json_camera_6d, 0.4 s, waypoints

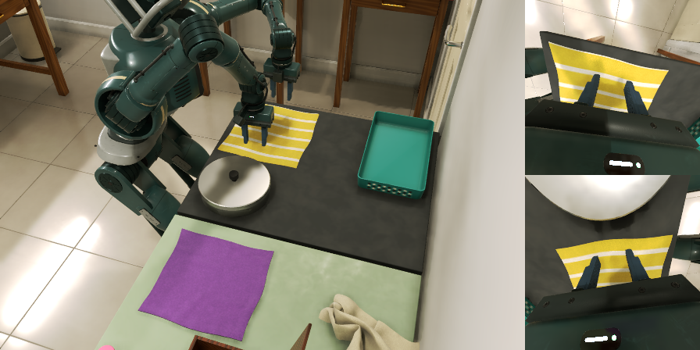R -22 -106 1511, 3 72 69, -97 -15 20, 46. L 64 -270 1668, 2 71 71, 94 23 -26, 44. Base. Camera 1057, -2 -71 -70
{"right": {"position": [-0.022, -0.106, 1.511], "rotation": [-0.251, 0.675, -0.694, -0.968, -0.153, 0.201], "gripper": 0.046}, "left": {"position": [0.064, -0.270, 1.668], "rotation": [0.345, -0.668, 0.660, 0.939, 0.230, -0.257], "gripper": 0.044}, "base": [0.000, 0.000, 0.000]}

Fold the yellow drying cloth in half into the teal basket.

{"right": {"position": [-0.022, -0.107, 1.512], "rotation": [0.516, 0.586, -0.624, -0.856, 0.378, -0.353], "gripper": 0.046}, "left": {"position": [0.064, -0.270, 1.668], "rotation": [0.345, -0.668, 0.660, 0.939, 0.230, -0.257], "gripper": 0.044}, "base": [0.000, 0.000, 0.000]}
